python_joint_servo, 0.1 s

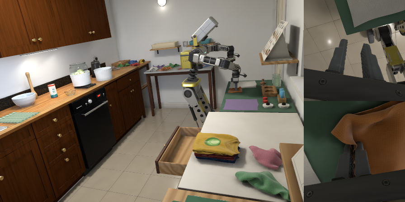R joints 78 21 -106 97 75 -74 78, 396 -57 814, 1 -4 -100, 4 -100 4, 5. L joints 75 74 -78 132 85 -91 30, 321 270 952, 0 0 -100, -47 -89 0, 24. Torso joints 429. Base. Camera 567 -2294 1501, -41 86 -31, 91 39 -14
right.servo_j([1.358, 0.373, -1.845, 1.694, 1.305, -1.295, 1.357])
right.gripper.move(0.005)
left.servo_j([1.303, 1.284, -1.364, 2.296, 1.487, -1.583, 0.520])
left.gripper.move(0.024)
torso.move(0.429)
base.move(0.000, 0.000, 0.000)

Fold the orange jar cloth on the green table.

right.servo_j([1.354, 0.375, -1.850, 1.690, 1.303, -1.296, 1.354])
right.gripper.move(0.007)
left.servo_j([1.304, 1.282, -1.363, 2.295, 1.488, -1.585, 0.520])
